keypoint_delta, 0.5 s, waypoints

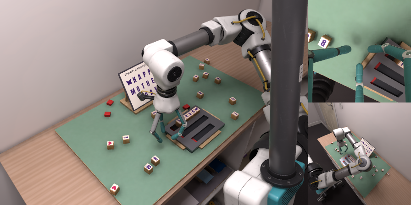R 39 711 628, 1 100 2, 69 -2 73, 39, tips 0 -26 200, 22 12 199, -22 12 199. Base. Camera 780, 0 66 75, 100 0 0

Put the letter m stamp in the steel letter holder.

R440510392499499491494502496t500500500i500499500m500499500 B500500500
